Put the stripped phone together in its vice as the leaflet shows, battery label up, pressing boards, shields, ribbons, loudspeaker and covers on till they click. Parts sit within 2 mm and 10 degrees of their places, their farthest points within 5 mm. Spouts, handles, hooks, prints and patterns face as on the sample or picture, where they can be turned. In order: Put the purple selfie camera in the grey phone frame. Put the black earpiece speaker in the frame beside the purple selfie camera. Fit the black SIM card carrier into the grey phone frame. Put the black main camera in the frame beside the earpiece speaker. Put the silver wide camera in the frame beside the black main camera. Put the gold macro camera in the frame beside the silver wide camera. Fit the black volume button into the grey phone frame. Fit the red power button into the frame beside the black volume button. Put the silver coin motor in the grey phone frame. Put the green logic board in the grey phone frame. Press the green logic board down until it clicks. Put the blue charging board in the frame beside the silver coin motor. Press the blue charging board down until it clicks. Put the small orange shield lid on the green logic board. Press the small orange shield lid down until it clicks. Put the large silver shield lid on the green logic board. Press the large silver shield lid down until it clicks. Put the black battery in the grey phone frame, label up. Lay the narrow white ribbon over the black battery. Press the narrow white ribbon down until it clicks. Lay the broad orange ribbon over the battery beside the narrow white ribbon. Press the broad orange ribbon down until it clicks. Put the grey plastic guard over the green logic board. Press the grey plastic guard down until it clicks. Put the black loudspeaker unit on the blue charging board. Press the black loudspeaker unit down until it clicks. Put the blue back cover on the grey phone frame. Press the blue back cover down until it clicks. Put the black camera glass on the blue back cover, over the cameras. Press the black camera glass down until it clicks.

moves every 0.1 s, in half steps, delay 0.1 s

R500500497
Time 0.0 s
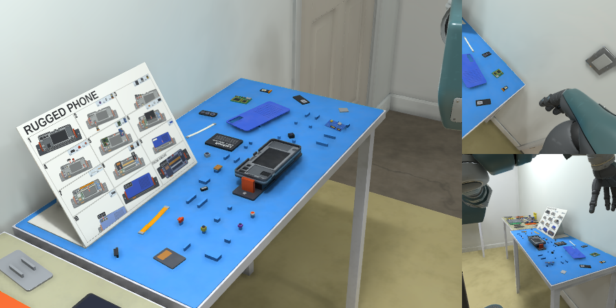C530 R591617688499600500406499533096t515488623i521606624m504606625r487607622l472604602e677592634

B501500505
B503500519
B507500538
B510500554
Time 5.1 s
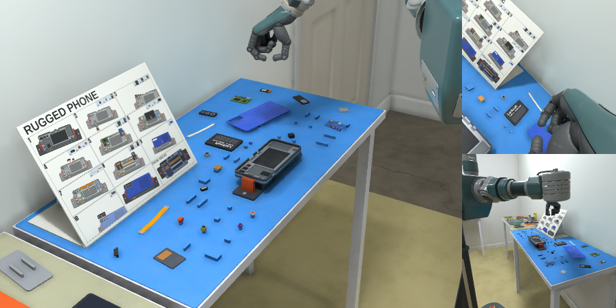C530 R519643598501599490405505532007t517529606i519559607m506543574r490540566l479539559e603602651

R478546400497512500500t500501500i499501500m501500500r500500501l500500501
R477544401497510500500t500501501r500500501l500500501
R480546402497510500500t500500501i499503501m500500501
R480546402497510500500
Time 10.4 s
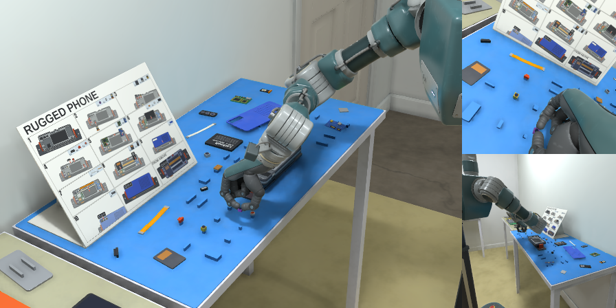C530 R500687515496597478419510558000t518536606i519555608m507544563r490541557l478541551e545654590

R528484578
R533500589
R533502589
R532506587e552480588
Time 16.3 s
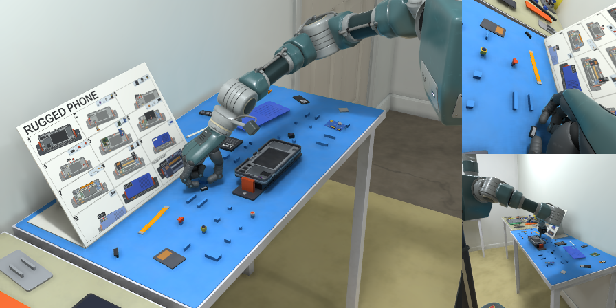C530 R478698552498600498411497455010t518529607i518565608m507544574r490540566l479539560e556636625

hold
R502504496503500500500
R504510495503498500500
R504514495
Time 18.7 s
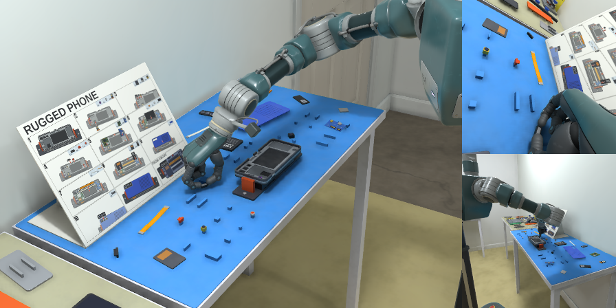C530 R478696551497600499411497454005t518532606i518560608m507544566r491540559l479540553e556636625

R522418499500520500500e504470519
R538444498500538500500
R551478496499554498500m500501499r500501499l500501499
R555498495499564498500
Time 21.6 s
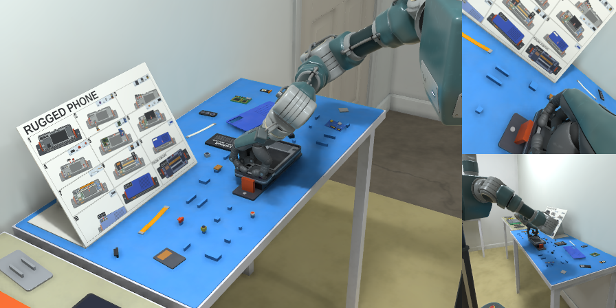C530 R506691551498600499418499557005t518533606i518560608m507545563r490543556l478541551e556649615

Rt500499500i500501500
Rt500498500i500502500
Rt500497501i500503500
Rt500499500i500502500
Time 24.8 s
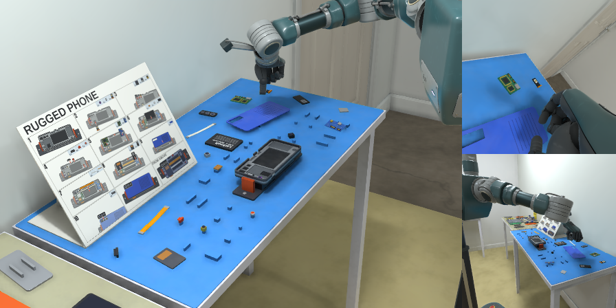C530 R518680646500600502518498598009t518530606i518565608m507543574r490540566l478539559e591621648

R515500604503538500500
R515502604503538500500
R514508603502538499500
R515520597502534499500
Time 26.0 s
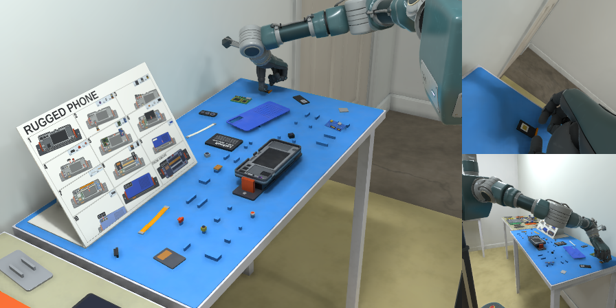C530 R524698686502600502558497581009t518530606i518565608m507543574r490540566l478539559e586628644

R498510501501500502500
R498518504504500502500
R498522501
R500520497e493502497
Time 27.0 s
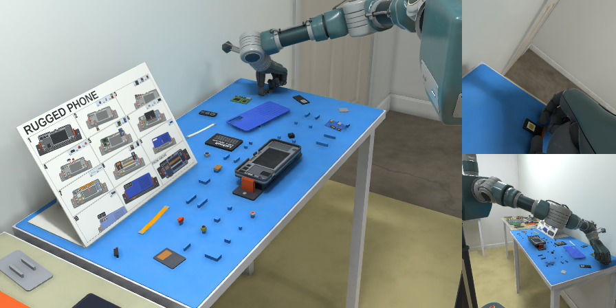C530 R523702687501600504558496581009t517530606i518565608m507543574r490540566l478539559e585630643

hold
Ri500495500
Rt501502500i501495500
Rt500499499i500498499
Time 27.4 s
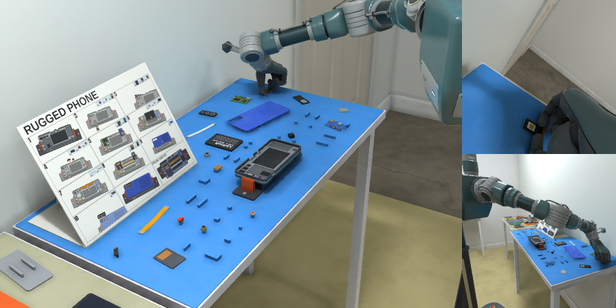C530 R523702687500600504558497581004t517533606i518560608m507543574r490540566l478539559e585630643

Rt501502498i501497498m500500498r500500498l501501498
Rt501505498i501495497m500500497r500500497
Rt501505498m500500497r500500497l501500497
Rt501505498i501493497m500500497r500500497l500500498
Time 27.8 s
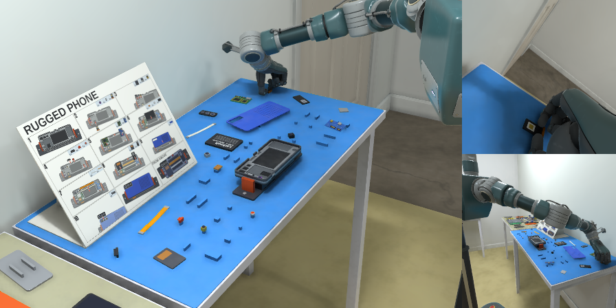C530 R523702687501600504558496581004t518533606i518560608m507543572r490540564l479540558e585630644

Rm500500497r500500497l500500498
Rm500500497r500500497l500500498
hold
Rm500500497r500500497l500501498
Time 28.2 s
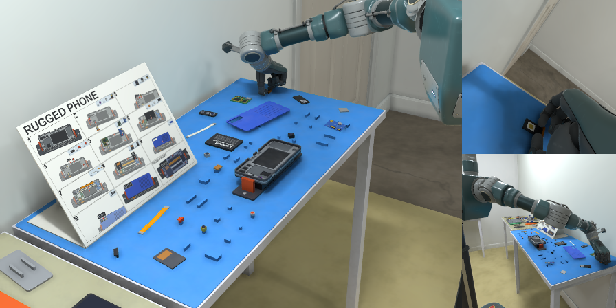C530 R523702687501600504558496581004t518533606i518560608m507543568r490540561l479540555e585630644

Re502512496
Rm500500497r500501498l500501498e506526491
Re505536487
R500506497e504538485
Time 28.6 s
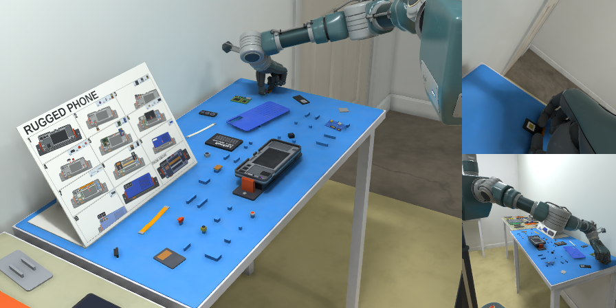C530 R523702687501600504558496581004t518533606i518560608m507543565r491540558l479541553e586632643

Rt500505498m500501498r499501499l500501499e503538483
R499506496e501540480
Re501540477
Rm500501500r500501499l500500499e498540477
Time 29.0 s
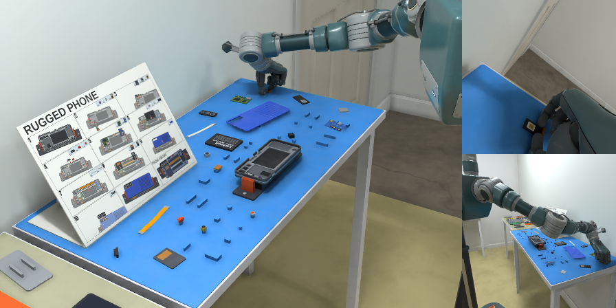C530 R523702687501600504558496581004t518533606i518560608m507544563r490541557l478542552e587639640

Re497540475
Re495540472
Re494540470
R501506494e490540468
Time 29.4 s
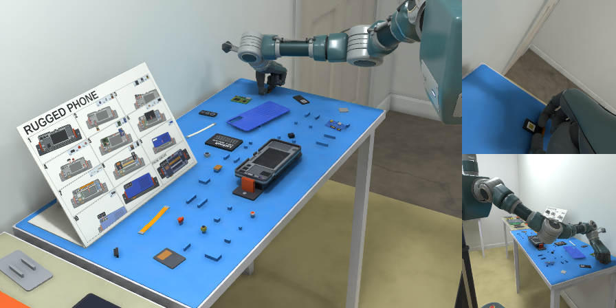C530 R523702687500600504559496581004t517533606i518560608m507545563r490542556l478542551e586647635

Re489538466
Re485536464
R501492492e488526472
R502462486497500500500e499510491
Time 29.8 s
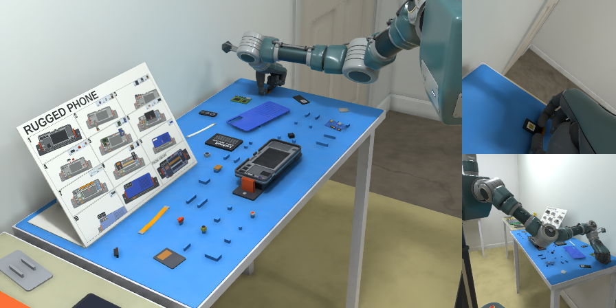C530 R523702687501600504559496581004t518533606i518560608m507545563r490542556l478542551e584655628

R502438479497490500500
R503432463500468500500
R504448451500448500500
R505474445500436500500
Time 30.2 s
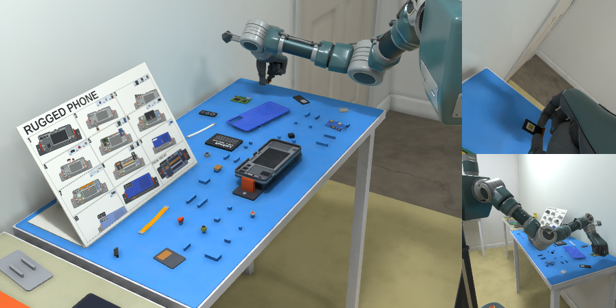C530 R523690681500600503546497589005t518533607i518559608m507545563r490542556l478542551e588656628

R502494447500430500500
R502502447500428500500
R503500449498430501500e582486513
R503500449498430501500e580480512
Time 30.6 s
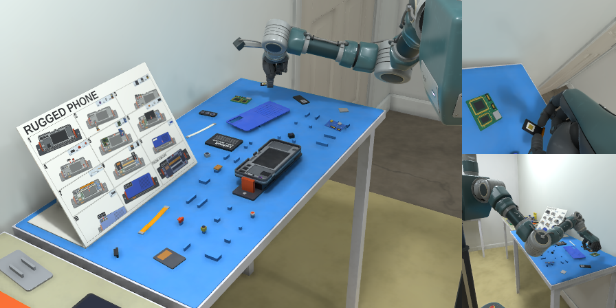C530 R524688671499600504497496600005t518533607i518559608m507545563r490542556l478542551e605657630

R502502447498428501500e575478509
R502502447500428503500e569476508
R503500449500430503500
R503500449498430501500
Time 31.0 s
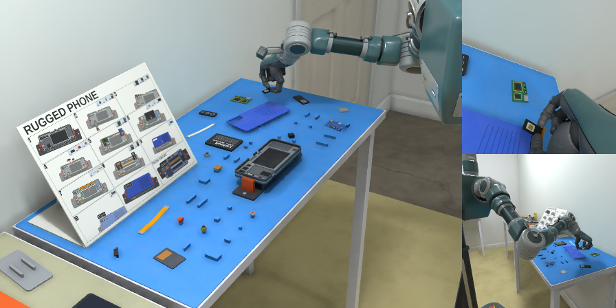C530 R524688660496600503447496585005t518533607i518559608m507545563r490542556l478542551e621652633

R501500450498430501500
R501500450501430502500
R503500449501430502500
R503500449498428501500
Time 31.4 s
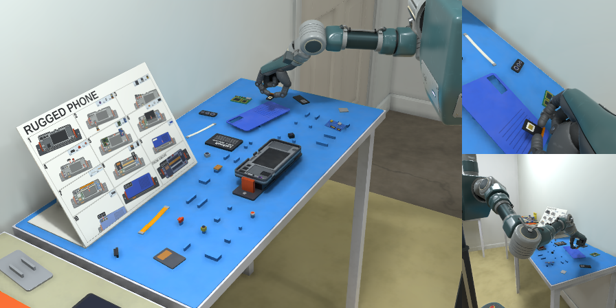C530 R524688649495600501412495548005t518533607i518559608m507545563r490542556l478542551e631646634

R501502450498428501500e512442528
R501502450500430503500
R501500450500430503500
R501500450500428500500
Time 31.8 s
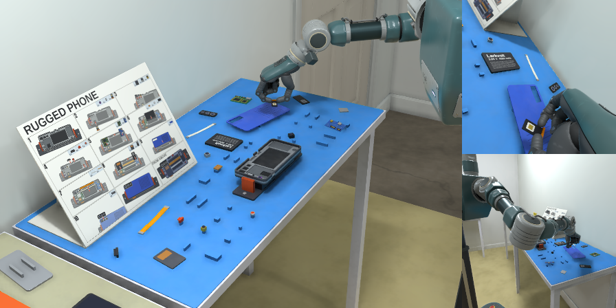C530 R525688638494600499400493498005t518533607i518559608m507545563r490542556l478542551e634635640

R501502450500428500500
R501500450500428500500
R501500450498428501500
R501500450498428501500
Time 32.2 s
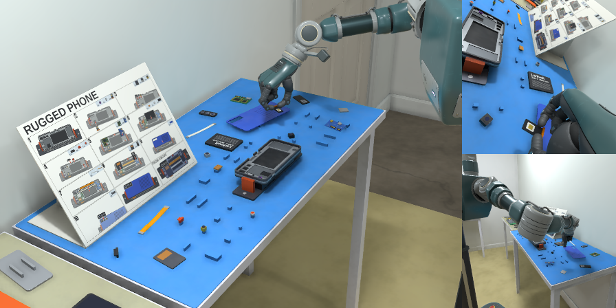C530 R525688628495600497415494448005t518533607i518559608m507545563r490542556l478542551e628629644

R503500449500428500500
R503498449501428502500
R501498450500430503500
R501500450498430501500
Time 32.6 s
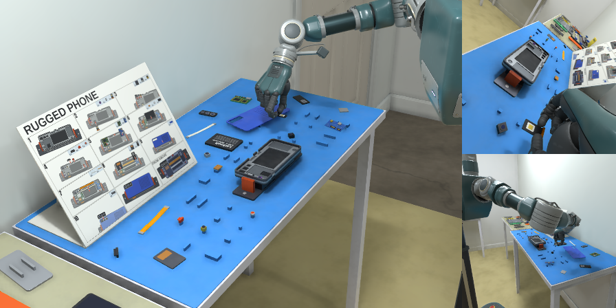C530 R525688617496600495453494412005t518533607i518559608m507545563r490542556l478542551e617626647

R501500450500430500500t500506496i501494497r500501500
R503500449500430500500
R502500447500428500500
R500500448501428502500
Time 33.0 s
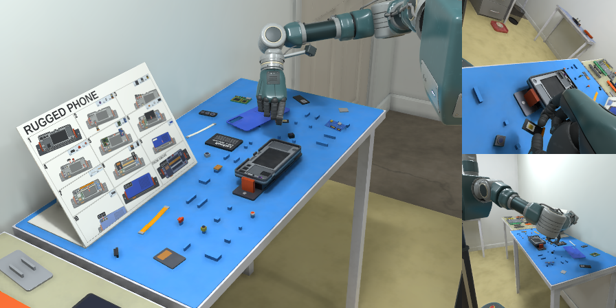C530 R526687607499600494502494400005t518533606i518559608m507545563r490543556l478542551e604633645

R500500448501430502500e429534472
R503500449500430500500e429526472
R502500447500430500500e429518472
R502500447500430500500e429502476
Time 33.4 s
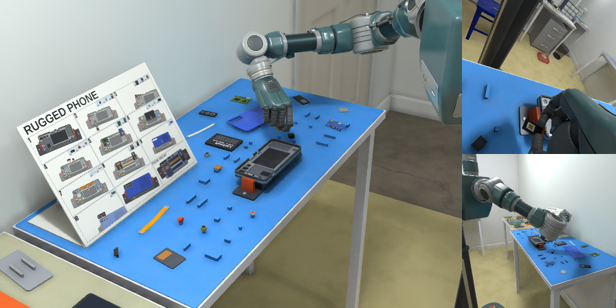C530 R526687596501600495552495415004t518533606i518559608m507545563r490543556l478542551e589641639

R502500447500430500500e427484480
R503500449500430500500e427478480
R503500449500430500500e428476477
R503500449501430502500e428472475
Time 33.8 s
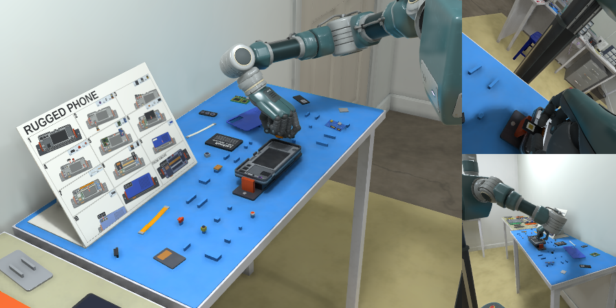C530 R526687585503600496588496453004t518533606i518559608m507545563r490543556l478542551e573639634

R503500449501430502500e428468470
R504500446500430500500e427466466
R504500446500430500500e428462460
R505502448500430500500e430458456
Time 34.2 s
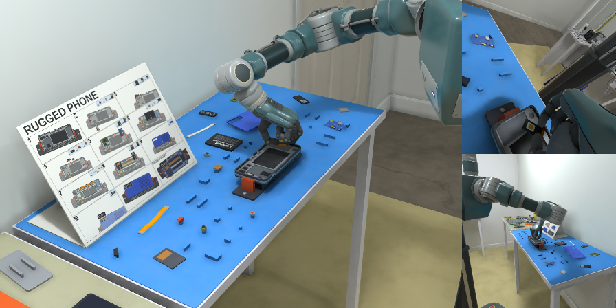C530 R526687575503600498600497503004t518533606i518559608m507545563r490543556l478542551e558633628

R505502448500430500500e431456451
R503500449500430500500e432452445
R502500457501444502500e445454453
R501500477501470502500e470474472
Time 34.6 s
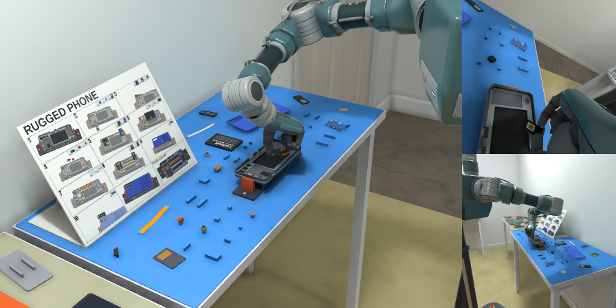C530 R526687564503600501586497552004t517533606i518559608m507545563r490543556l478542551e543624618

R503500493500492500500e493492493
Re500498500
hold
R502502489500488500500e488490486
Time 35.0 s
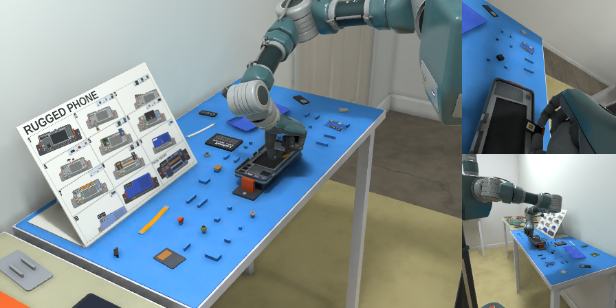C530 R527687563502600501581497558004t518533606i518559608m507545563r490543556l478542551e540620615

R503502469500460500500e465464461
R503502449501438502500e446442430
R503506439501430502500e443436413
R503516442500442500500e454452410
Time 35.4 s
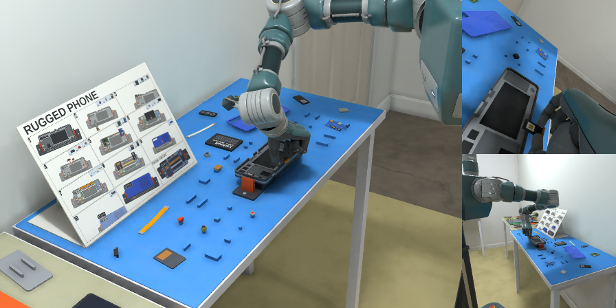C530 R527687556501600502559497581004t518533606i518560608m507545563r490543556l478542551e533614607

R504532446500466500500e470488426
R503534459500486500500
R502522479
hold
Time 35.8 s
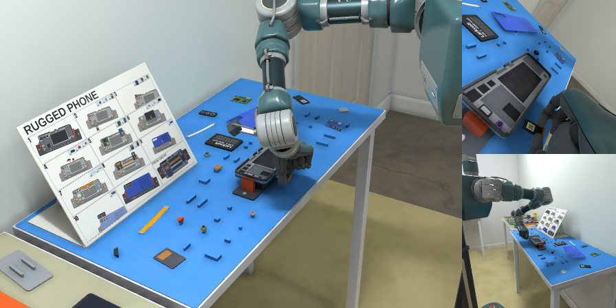C530 R527693546501600503539497592004t517533606i518560608m507545563r490543556l478542551e526610591

hold
hold
R502504503499498506500
R502506506500498510500
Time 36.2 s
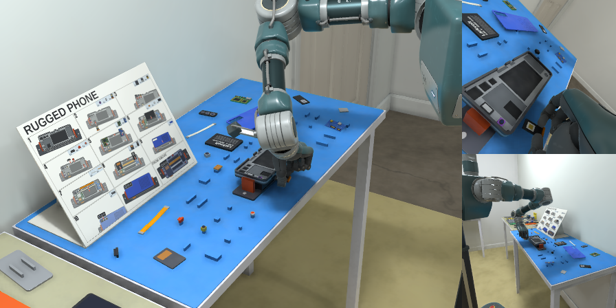C530 R527693546501600503539497592004t518533606i518560608m507545563r490543556l478542551e526610591

R501504504499498508500
R501502502
hold
hold
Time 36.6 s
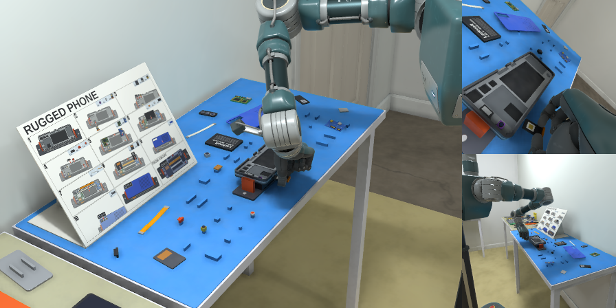C530 R527694547496600502538500592004t518533606i518560608m507545563r490543556l478542551e526610592

R497502500503500500500
R496502501
R497502502
hold
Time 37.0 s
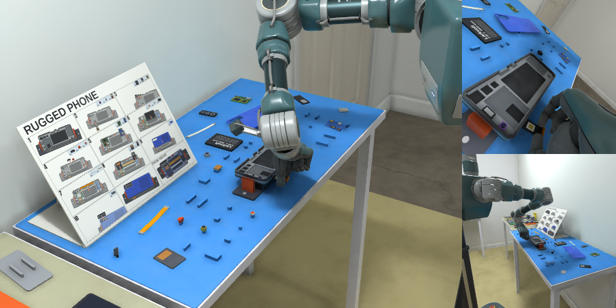C530 R526694547496600503538499592004t518533606i518560608m507545563r490543556l478542551e526610592

R500502500
hold
hold
hold
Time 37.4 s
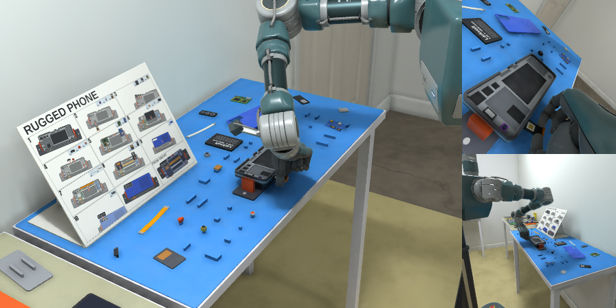C530 R526694547496600503538499592004t518533606i518560608m507545563r490543556l478542551e526610592

R503500500499500498500
R504500502498502497500
R501502502499508498500
R496502498500516500500
R492502499500522500500
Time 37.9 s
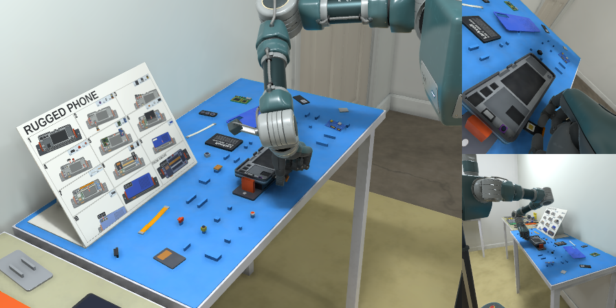C530 R526694548497600502540499592004t517533606i518560608m507545563r490543556l478542551e526610593

R490500500499524498500
R490500500500516500500
R491502501500506500500
R492502503500504500500
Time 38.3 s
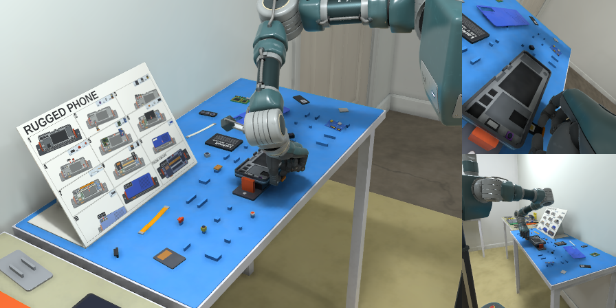C530 R524694548498600502553499585004t517533606i518560608m507545563r490543556l478542551e527611594

R493502505500504500500
R497500502
hold
hold
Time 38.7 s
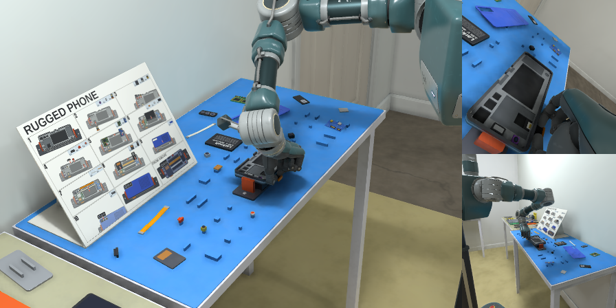C530 R522694549498600502555499584004t517533606i518560608m507545563r490543556l478542551e527611595

R502502499
Rt500504498i501495498
Rt500501499i500498499
Rt500499500i500501500
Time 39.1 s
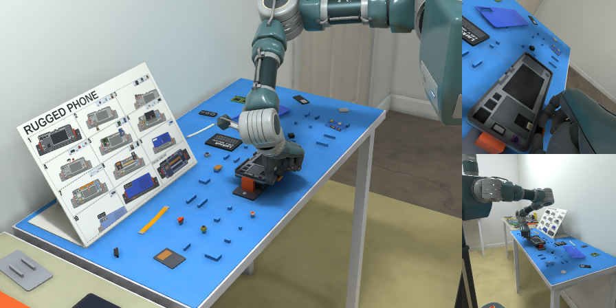C530 R522694549498600502555499584004t517533606i518560608m507545563r490543556l478542551e527611595

Rt500498500i500502500
Rt500497501i500503500
Rt500498500i499503500m500499504r500499502l500499503
R503500498m500498507r500498506
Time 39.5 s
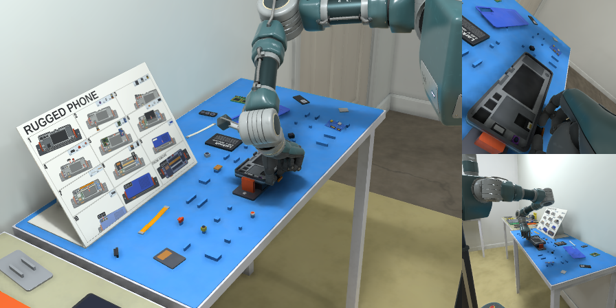C530 R522694549498600502555499584007t517531607i518561608m507545563r490543556l478542551e527611595

R508494494i500501500m500498507r500499505l501498506
R515488490m499500506
R521490485m499500504r500500502l500500503
R523496484m500500503r500500502l500500502
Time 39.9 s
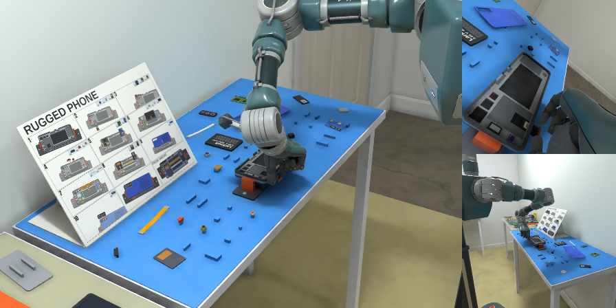C530 R523692548498600502555499584008t517530606i518563608m506543571r490541562l478539556e527611595

R515500490m500500502r500500502
Rr500500502
Rl501500501
Rr500499501
R502504499t500503500i500497499r500499502
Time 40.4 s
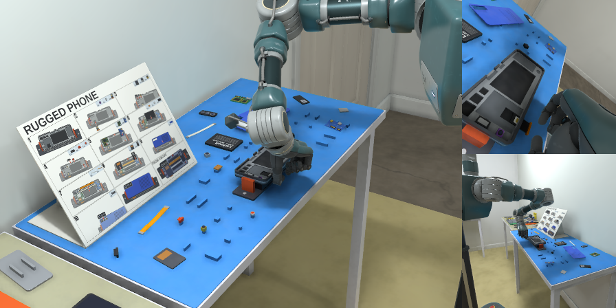C530 R526692546498600502555499584008t517530606i518564608m506543574r490541565l479539559e527611594

R503512500500504497500t500505500i500494500r500499501
R504522502502506496500
R501520502502506496500i500495500
R498512501i501494500
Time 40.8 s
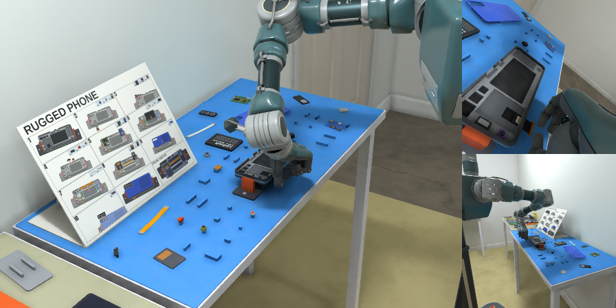C530 R527695546500600503557497582001t517534606i518559608m506543574r490540566l479539559e527613593

R493504505t500501500
R489500508t500502500i501495499
R486500508t500503500
R489500505t500504500
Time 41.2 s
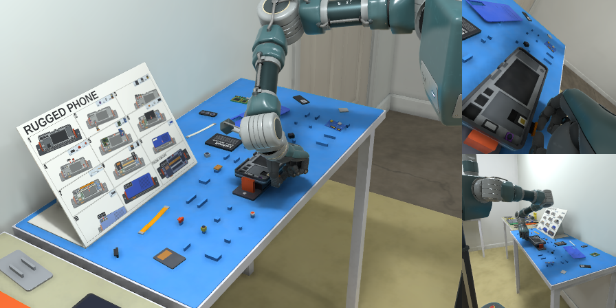C530 R524695548501600503558497581000t517536606i519553608m506543574r490540566l479539559e527613594

R493502505t500504500
R495502503t500504500i500499500
Rt501500500
Rt501502498i501496498m500500499r500500499
